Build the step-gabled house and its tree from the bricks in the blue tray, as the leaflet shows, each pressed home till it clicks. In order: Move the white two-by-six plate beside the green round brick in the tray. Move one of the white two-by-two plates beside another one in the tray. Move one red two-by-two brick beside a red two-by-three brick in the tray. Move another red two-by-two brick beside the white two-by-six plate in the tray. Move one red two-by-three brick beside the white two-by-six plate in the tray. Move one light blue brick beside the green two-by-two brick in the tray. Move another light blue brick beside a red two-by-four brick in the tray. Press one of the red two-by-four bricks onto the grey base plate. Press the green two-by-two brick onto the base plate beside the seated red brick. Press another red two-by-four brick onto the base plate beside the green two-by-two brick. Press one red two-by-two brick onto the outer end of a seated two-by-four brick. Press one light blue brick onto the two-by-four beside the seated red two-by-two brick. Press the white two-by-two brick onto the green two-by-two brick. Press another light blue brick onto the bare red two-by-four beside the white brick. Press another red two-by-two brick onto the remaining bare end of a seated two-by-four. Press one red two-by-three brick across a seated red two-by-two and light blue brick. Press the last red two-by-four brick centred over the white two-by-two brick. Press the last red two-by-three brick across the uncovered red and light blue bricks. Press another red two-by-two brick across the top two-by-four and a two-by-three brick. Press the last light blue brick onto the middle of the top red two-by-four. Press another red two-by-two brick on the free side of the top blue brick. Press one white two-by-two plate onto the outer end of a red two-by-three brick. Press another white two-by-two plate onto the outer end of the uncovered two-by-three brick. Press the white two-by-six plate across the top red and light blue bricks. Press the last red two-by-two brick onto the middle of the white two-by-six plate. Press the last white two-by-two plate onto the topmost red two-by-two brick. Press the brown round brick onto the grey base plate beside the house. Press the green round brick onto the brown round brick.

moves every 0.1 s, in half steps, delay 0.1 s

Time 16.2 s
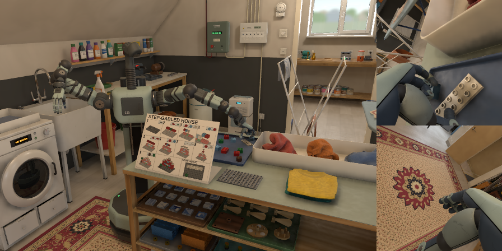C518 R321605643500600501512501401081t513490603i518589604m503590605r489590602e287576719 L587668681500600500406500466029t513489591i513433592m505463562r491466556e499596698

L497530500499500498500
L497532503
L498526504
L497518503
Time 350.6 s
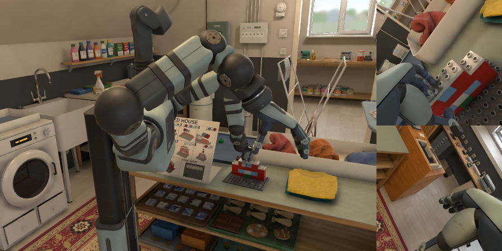C518 R548567399499600500599501489081t513490603i518589604m503590605r489590602e468539384 L566655567505600504453505412028t513489590i514433588m505463562r492466555e536545531

L494480498
L496484502
Li501502497
Li501502495
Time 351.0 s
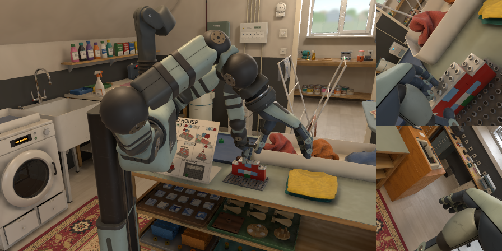C518 R550567400499600500599501489081t513490603i518589604m503590605r489590602e468539384 L566651566502600500452501412029t513489590i512430597m505463562r492466555e534540532

hold
Li500500498
hold
hold
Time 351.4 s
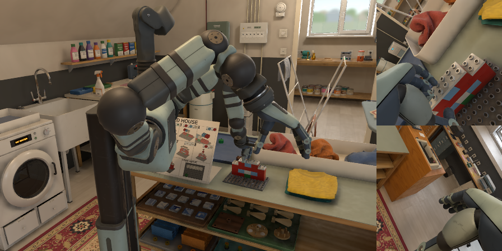C518 R549567399499600500599501489081t513490603i518589604m503590605r489590602e468539384 L566651566502600499452500412028t513489590i513432592m505463562r492466555e534540532

L496496502
L496488502
L497482500
L499482502
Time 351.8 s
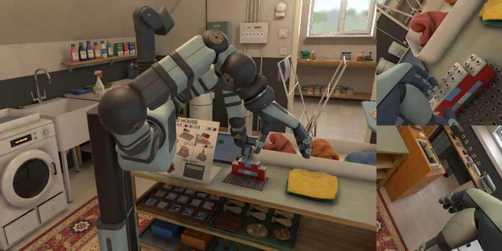C518 R549567399499600500599501489081t513490603i518589604m503590605r489590602e468539384 L566648566502600499453500412028t513489590i513432592m505463562r492466555e532537533

L500484503
L499490502
L499496502
hold
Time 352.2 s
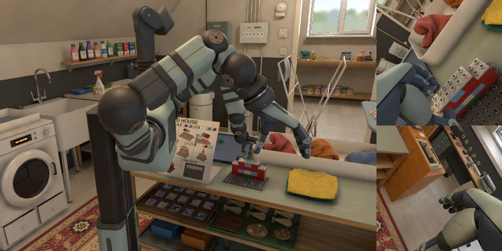C518 R549567399499600500599501489081t513490603i518589604m503590605r489590602e468539384 L566645566502600499452500412028t513489590i513432592m505463562r492466555e530535533

hold
Lt500501501i500500501
Lt501504507i501495508m499499510
Lt503510512i502487512m499488529
Lt500517512i505481510m499463540
Lt499516507i506486505m501451532
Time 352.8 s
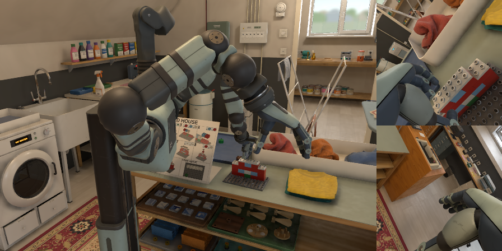C518 R549567399499600500599501489081t513490603i518589604m503590605r489590602e468539384 L566645566502600499453500412042t515495600i514422602m504459582r492466555e530535533

Lt500511501i503494501m501463514
Lt499505499i503499500m501479501
Lt499503499m500490499
Lm500494500
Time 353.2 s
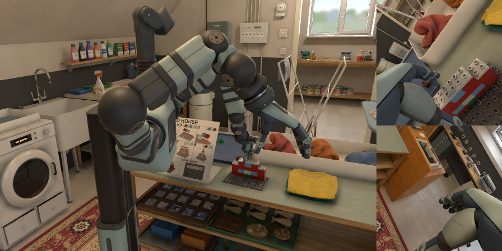C518 R549567399499600500599501489081t513490603i518589604m503590605r489590602e468539384 L566645566502600499453500412081t514509604i519412604m505415605r492466555e530535533

hold
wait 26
L499502504t500498501i500501501
L501500513t500491501i500507501m500504500
L507498525t500488501i500511501m500508500
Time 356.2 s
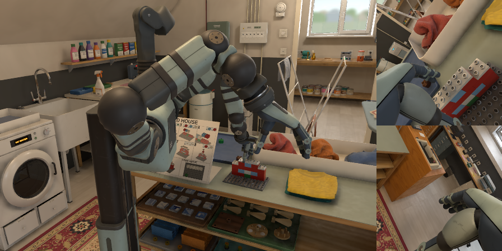C518 R549567399499600500599501489081t513490603i518589604m503590605r489590602e468539384 L566645566502600499452500412081t513510603i520411604m505410606r492466555e530535533

L515500548500498500500t500488501i500511500m500510500
L519502570500496500500m500511500
L518504592500494500500i500505499m500511500
L515502607500494500500t500497498i500504500m500511500
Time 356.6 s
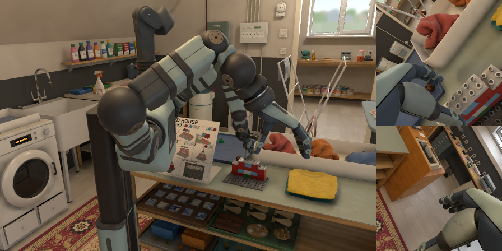C518 R549567399499600500599501489081t513490603i518589604m503590605r489590602e468539384 L570645581502600500455500411059t513496605i520425605m505424606r492466555e533536544

L503502613500496500500t500494499i500505500m500505500
L491502612500496500500t500497500i500505500m500505500
L479500611500494500500t500496500i500504500
L472500608500494500500t500497500i500502500m500503499
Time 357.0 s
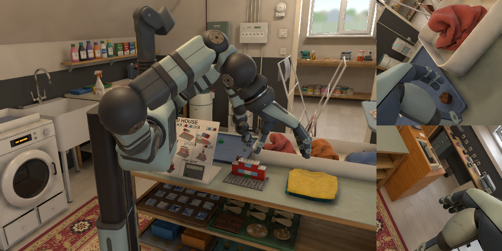C518 R549567399499600500599501489081t513490603i518589604m503590605r489590602e468539384 L569645605501600499458500409048t513492605i520431605m505431606r492466555e534537561

L463500606501494498500t500486499i500506500m500507499r500500499
L457502604501494498500t500499500i500501500m501500500r500501500
L450502600500494500500t500501500
L444500598500494500500m500497500r500500501
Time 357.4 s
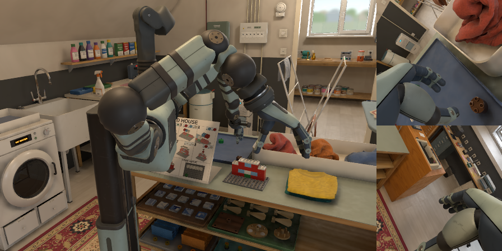C518 R549567399499600500599501489081t513490603i518589604m503590605r489590602e468539384 L562645625501600500462500407038t513485605i520434605m505435605r492466555e530538577

L439500594500494500500
L436500592500494500500
L431500589500494500500
L430500587
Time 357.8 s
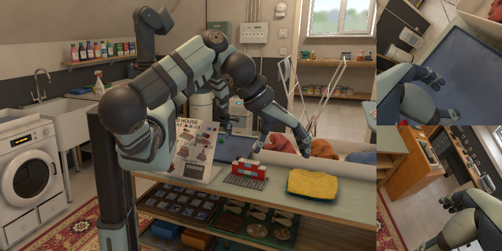C518 R549567400499600500599501489081t513490603i518589604m503590605r489590602e468539384 L547645648501600499467500406044t513489605i520433605m505433605r492466556e522539590

L428500583500496500500
L423500583502494501500
L423502580502494501500
L421504579500494500500
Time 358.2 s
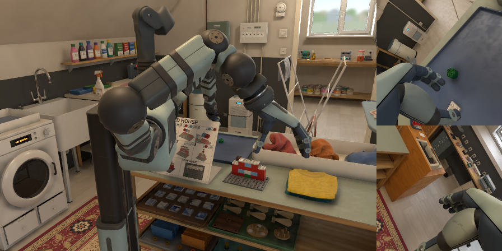C518 R549567400499600500599501489081t513490603i518589604m503590605r489590602e468539384 L533645664500600500470500405044t513489605i520433605m505433605r492466556e514542601

L420504578501494498500
L416508575501494498500
L416516573500494500500
L418524569500494500500
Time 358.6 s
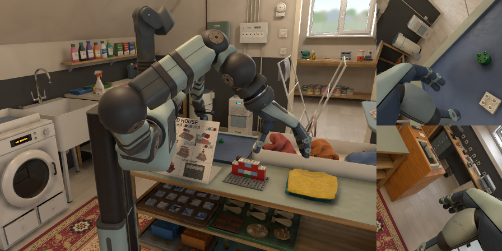C518 R549567400499600500599501489081t513490603i518589604m503590605r489590602e468539384 L516646681500600500474500403044t513489605i520433605m505433605r492466556e505549611

L424536564502494501500
L431546554502496501500
L449552537500496500500
L468552524501496498500
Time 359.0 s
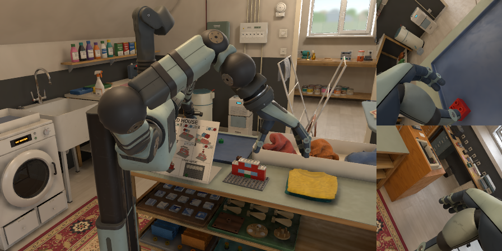C518 R549567400499600500599501489081t513490603i518589604m503590605r489590602e468539384 L500655694499600499477499403044t513489605i520433605m505433605r492466556e496562620

L485542511
L493528503502498501500
L497514498
hold
